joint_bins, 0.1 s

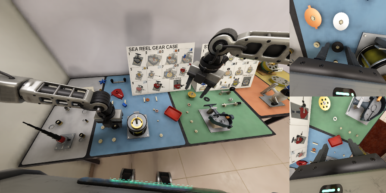R joints 100 47 -104 105 -85 83 -81, 439 -203 982, 0 0 -100, -68 -73 0, 64. L joints 80 49 -115 123 -114 67 -96, 315 178 820, 0 0 -100, 7 -100 0, 52. Torso joints 438. Base. Head 4 50. Camera 117 5 1307, 64 5 -77, 7 -100 0

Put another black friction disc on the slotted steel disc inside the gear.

128 128 128 128 128 128 128 149 128 128 128 128 128 128 128 8 128 128 128 128 128 128
